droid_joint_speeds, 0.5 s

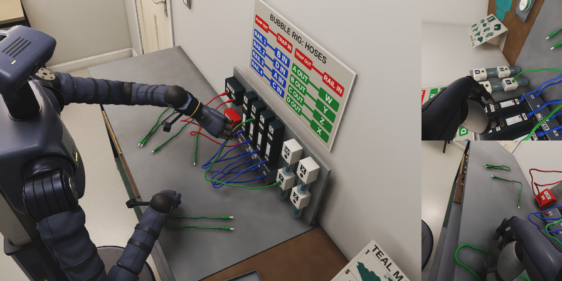R joints 4 31 -35 121 42 -70 -23, 357 -77 25, 0 -1 -100, 40 92 -1, 22, tips 17 21 106, 17 72 108, 7 43 74, -10 40 66, -21 39 60. L joints 58 17 -54 104 31 -70 -28, 611 -22 286, 72 15 -68, -21 98 0, 11, tips 15 -28 124, 15 -66 125, 6 -43 74, -10 -40 66, -21 -39 59. Torso joints 790. Base. Camera 230 -844 1157, 26 66 -71, 93 -36 0

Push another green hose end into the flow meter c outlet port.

[0.25, 0.20, 0.30, -0.12, 0.56, -0.17, -0.06, 0.77, 0.000, 0.000, 0.000, 0.000, 0.000, 0.000, 0.000, 0.000, 0.000, 0.000, 0.000, 0.000, 0.000, 0.000, 0.000, 0.00, 0.00, 0.00, 0.00, 0.00, 0.00, 0.00, 0.88, 0.000, 0.000, 0.000, 0.000, 0.000, 0.000, 0.000, 0.000, 0.000, 0.000, 0.000, 0.000, 0.000, 0.000, 0.000, 0.000, 0.000, 0.000, 0.000]
